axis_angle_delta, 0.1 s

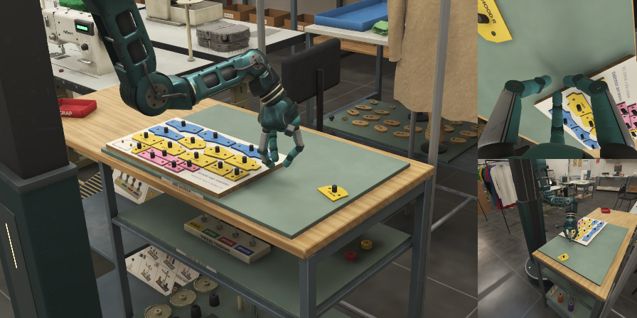R 457 -69 73, -1 7 -100, -54 84 6, 24, tips 0 -21 153, 17 10 152, -17 10 153. Base. Camera -480 -1097 725, 56 71 -42, 77 -64 -5

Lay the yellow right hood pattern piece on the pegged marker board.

position: 2.6 -6.4 -0.1; rotation: 0.27 -0.80 -0.53 1.9; gripper: 2.4; index: 0.0 0.0 0.1; middle: 0.0 0.0 0.0
base: 0.0 0.0 0.0
